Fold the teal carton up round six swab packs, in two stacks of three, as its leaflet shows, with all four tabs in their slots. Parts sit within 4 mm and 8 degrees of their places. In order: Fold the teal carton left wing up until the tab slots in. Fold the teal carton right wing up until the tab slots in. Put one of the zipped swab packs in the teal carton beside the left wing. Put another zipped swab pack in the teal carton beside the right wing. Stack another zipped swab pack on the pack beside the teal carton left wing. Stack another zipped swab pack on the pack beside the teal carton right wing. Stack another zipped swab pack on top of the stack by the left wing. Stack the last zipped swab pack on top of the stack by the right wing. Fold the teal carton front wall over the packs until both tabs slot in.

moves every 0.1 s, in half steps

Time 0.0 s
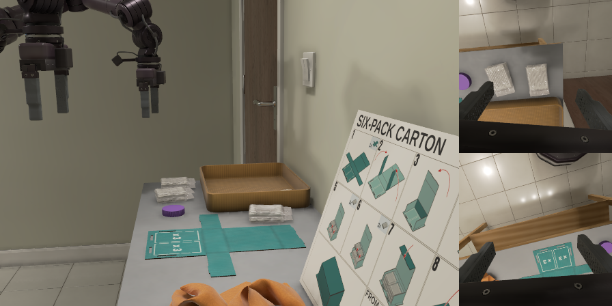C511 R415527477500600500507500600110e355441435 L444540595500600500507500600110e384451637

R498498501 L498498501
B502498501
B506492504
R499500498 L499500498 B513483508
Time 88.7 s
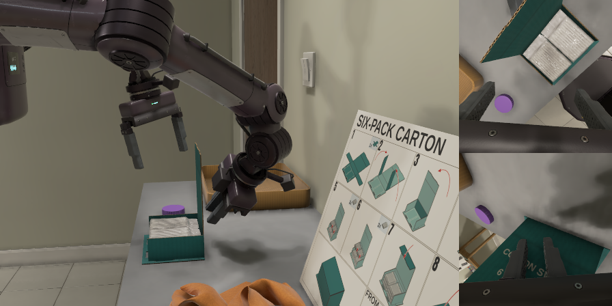C511 R488580488450573546511559420021e467492415 L464552498520598503429517431107e435450560

R485540519 L560440514504524499500
R485522508 L575440508502508501500
R491508502 L582452504
L582466504
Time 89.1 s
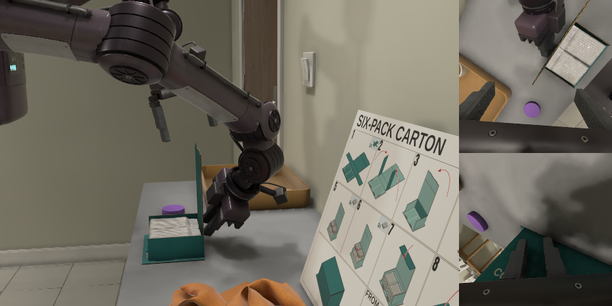C511 R486588492450573546511558420021e466496417 L479539500520598502419518444107e433446560

L567482504
L549494503
L524498502
L504500501
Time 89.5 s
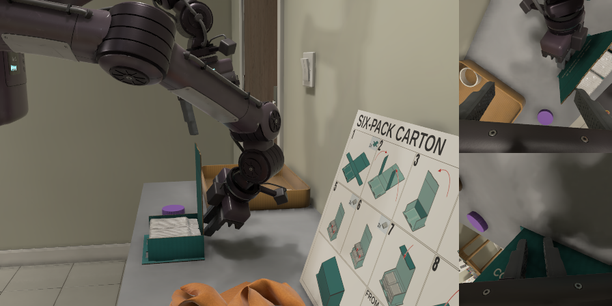C511 R486588492450573547511559420021e466496417 L493536501520598503419518444107e435446555

hold
hold
R496498499
L498498499
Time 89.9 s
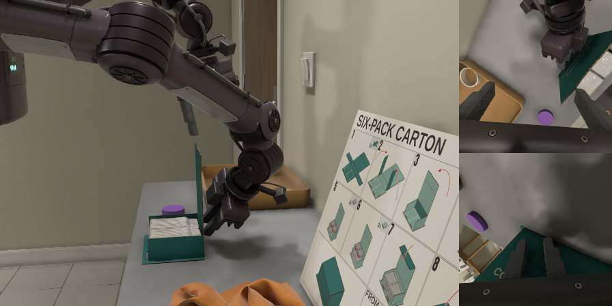C511 R485588492450573546511558420021e466496417 L493536501520598503420518444107e435446555

hold
L496498499
L496498499
hold
hold
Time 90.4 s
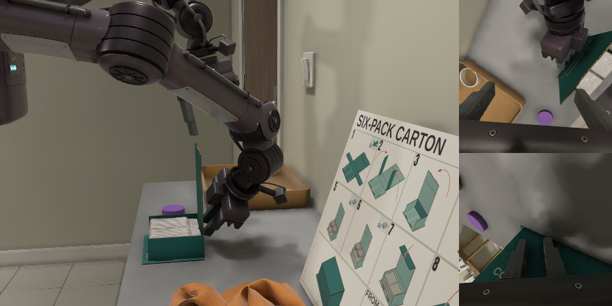C511 R485588492450573546511558420021e466496417 L493536501520598503420518444107e435446555

L502512501
L504522501e509510490
L503524503
L501516502
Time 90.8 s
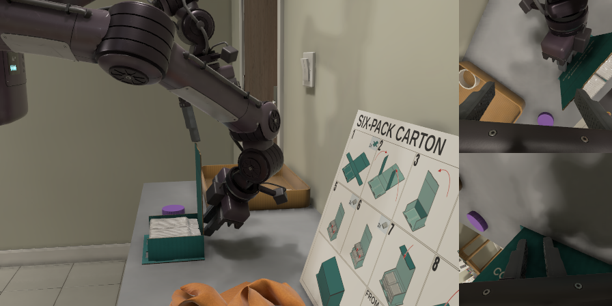C511 R486588492450573546511558420021e466496417 L494540501520598503420518444107e436448554

L496510501
L490506499
L486506498
L484508498
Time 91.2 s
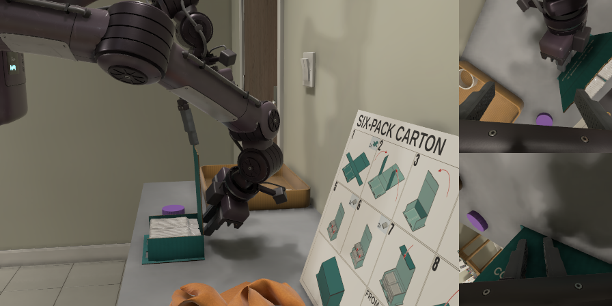C511 R485588492450573546511558420021e466496417 L493541501520598502419518443106e436448555

L480508497
L478508498
L480510499
L482510499
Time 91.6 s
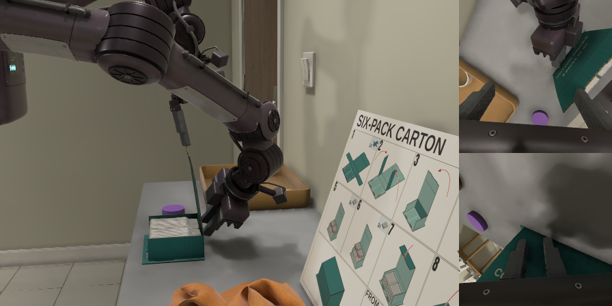C511 R485588492450573546511558420021e466496417 L489542500519598502419517443107e435448556

L482512497
L482512497
L482514499
L484518498
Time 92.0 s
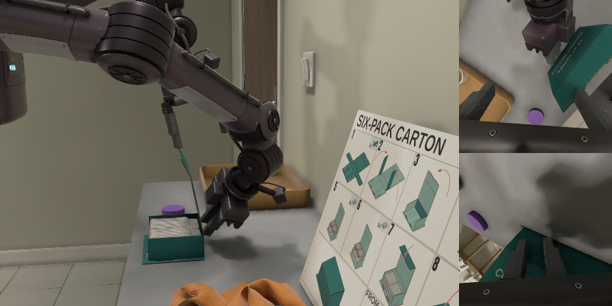C511 R485588492450573546511558420021e466496417 L485543500519598502419517444107e435448557

L484522498
L484524498
L486524498
L488526499
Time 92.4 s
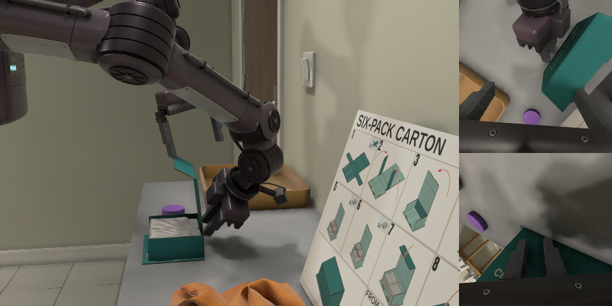C511 R485588492450573546511558420021e466496417 L482548499520598502419518444107e436450558

L492526500
L492526500
L478528498
L464528496
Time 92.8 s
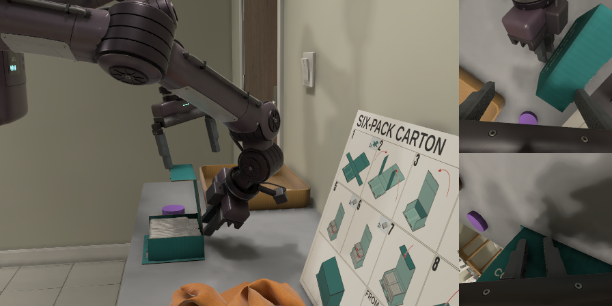C511 R486588492450573546511558420021e466496417 L479554499520598503419518444107e438453558

L460528495
L462528496
L464530496e506508491
L466534497e509512490
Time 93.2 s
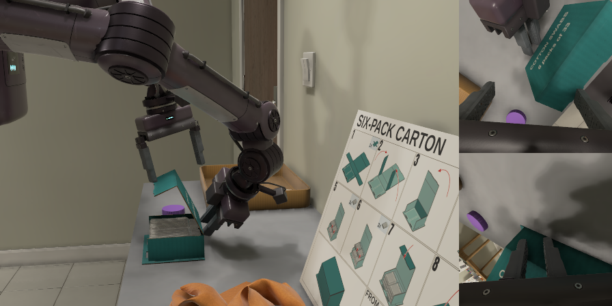C511 R485588492450573546511558420021e466496417 L471561498520598502420518443107e439455557

L470536496
L474540497
L480540499
L482542499
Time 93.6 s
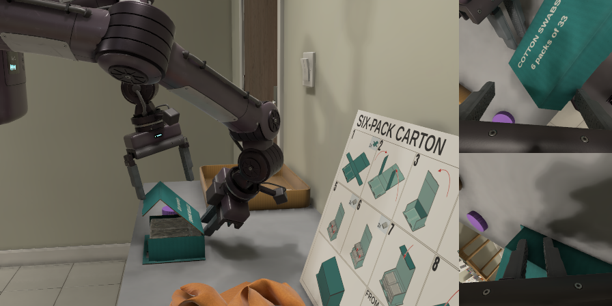C511 R486588492450573546511558420021e466496417 L465569497520598502419518444107e441460556

L484544500
L490544499
L494544500
L498544501
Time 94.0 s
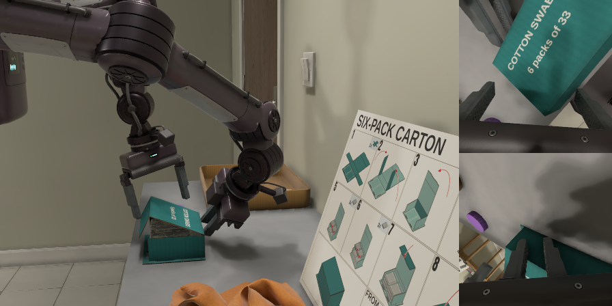C511 R486588492450573547511558420021e466496417 L463580497520598503419518443107e444467554

L500538500
L504532501
L506526502
L506518502
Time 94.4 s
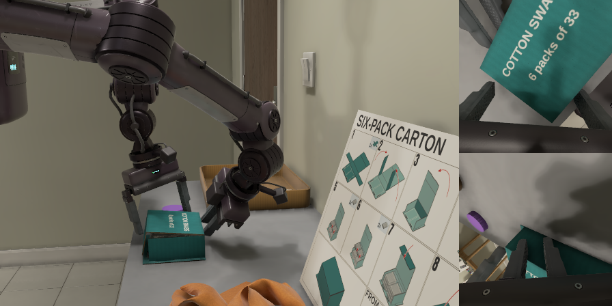C511 R486588492450573547511558420021e466496417 L464587497520598503419518444107e445472552

L505514504
L505510504
L504506501
L502506501
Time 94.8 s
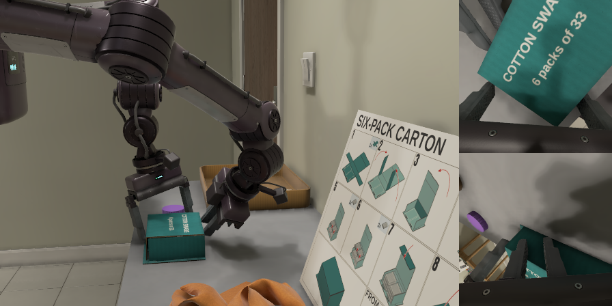C511 R486588492450573547511558420021e466496417 L465590497520598503419518444107e445474552

L500506500
L502506501
hold
hold
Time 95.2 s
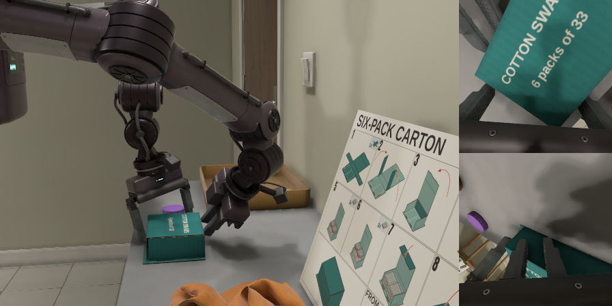C511 R486588492450573547511558420021e466496417 L465591497520598502419517444107e445475552

hold
hold
R508480494 L485484500
R519458482498500499540 L469464500
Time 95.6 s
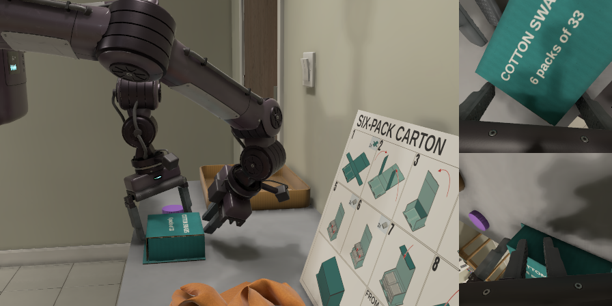C511 R487585490450573546511558419021e467495417 L464589497520598502419518444107e445474552

R524442459491502494540 L458438501e490454508
R519436437484502489540 L460418504e484442514
R518432426480504488540 L468408502
R516436426480506490540 L480410505
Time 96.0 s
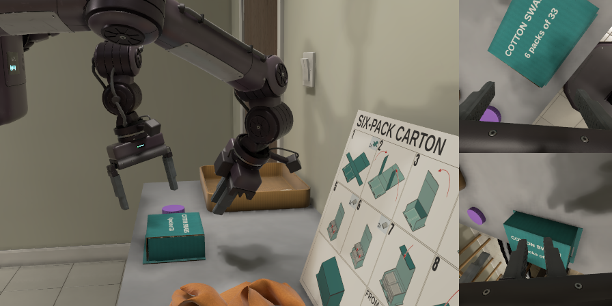C511 R492571476457582538512547413021e466483408 L456571497521598502420519444107e442462555

R512450439484504491540 L488426507
R508466456489502493540 L490446506
R504482478493500496540 L495472503
R499494496498500499540 L498492501
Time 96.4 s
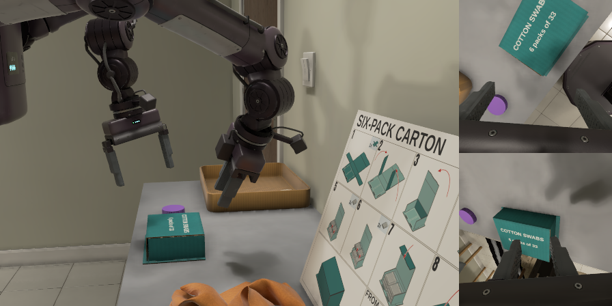C511 R494565468462586533513540409045e464476402 L455561498520598502420518443107e438455559

R498498501499500502532
hold
hold
hold
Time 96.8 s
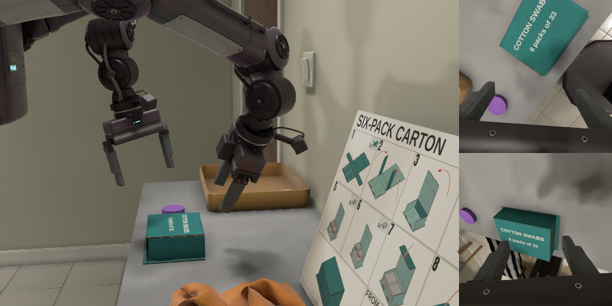C511 R494565468461586533512541409069e464476402 L455561498520598503420518443107e438455559

hold
hold
hold
hold
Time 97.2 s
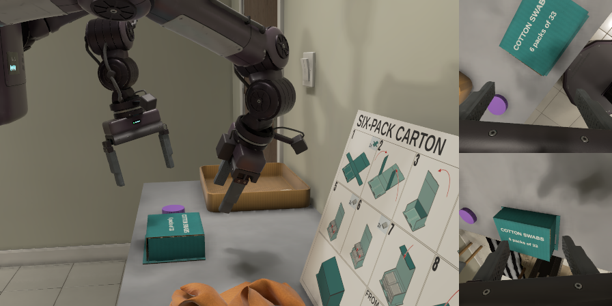C511 R494565468461586533512541409070e464476402 L455561498520598503420518444107e438455559

hold
hold
hold
hold
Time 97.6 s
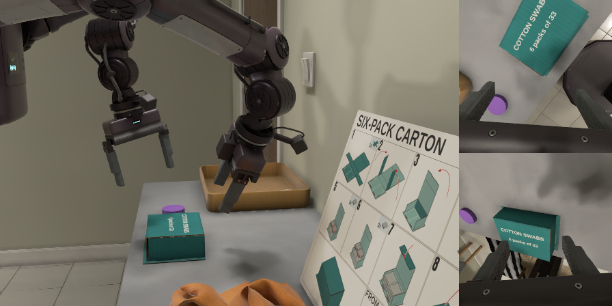C511 R494565468461586533512541409070e464476402 L455561498520598503420518444107e438455559

done
